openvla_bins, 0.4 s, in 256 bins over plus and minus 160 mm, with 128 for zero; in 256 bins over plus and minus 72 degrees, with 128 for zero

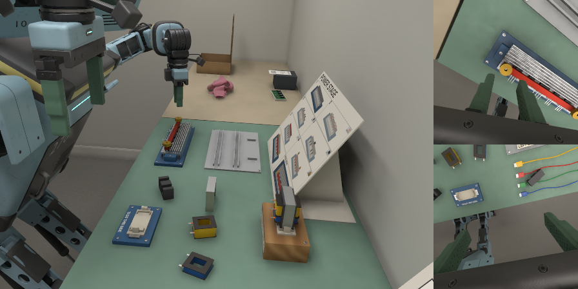R -192 -49 491, -5 90 44, -7 43 -90, 110. L -134 -151 1214, -4 90 44, 29 43 -86, 34. Base. Camera 523, 5 -90 -44

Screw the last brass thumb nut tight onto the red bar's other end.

128 128 128 128 128 128 255 129 85 107 128 128 128 79 128 128 128
